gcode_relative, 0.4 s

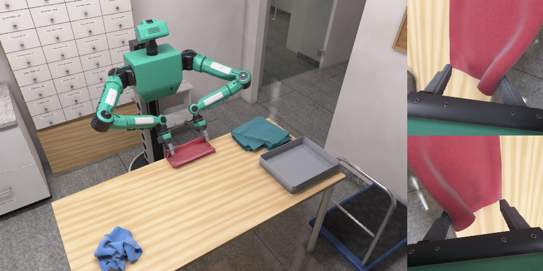R 486 -128 51, 58 0 -82, 82 0 58, 84. L 482 120 51, 57 1 -82, -82 0 -57, 79. Base. Camera 1885 -721 1369, -68 40 -62, 52 85 -1

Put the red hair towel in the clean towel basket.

T1 G91 G1 X-12.3 Y0.0 Z-8.0 A0.1 B0.1 C0.0 S47.6
T2 G91 G1 X-12.4 Y-0.2 Z-7.5 A0.0 B0.0 C0.0 S45.5
